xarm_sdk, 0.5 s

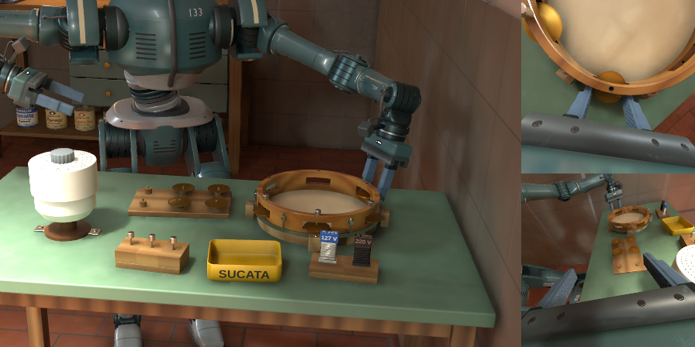R 367 -251 210, 21 91 -37, 98 -21 3, 110. L 590 360 47, 5 -25 -97, -99 -17 0, 48. Base. Camera 1875 -270 612, -90 26 -35, 27 96 3
right.set_servo_cartesian([366.5, -251.3, 210.3, 175.6, -68.4, 82.0])
right.set_gripper_position(850)
left.set_servo_cartesian([589.7, 360.3, 46.9, -179.7, -14.9, -80.6])
left.set_gripper_position(371)
base.move(0.0, 0.0, 0.0)

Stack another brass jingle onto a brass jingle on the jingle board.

right.set_servo_cartesian([366.9, -251.0, 210.1, 175.7, -68.4, 81.9])
left.set_servo_cartesian([589.7, 360.3, 43.0, -179.7, -14.9, -80.6])
left.set_gripper_position(487)
base.move(-0.1, 0.1, 0.0)
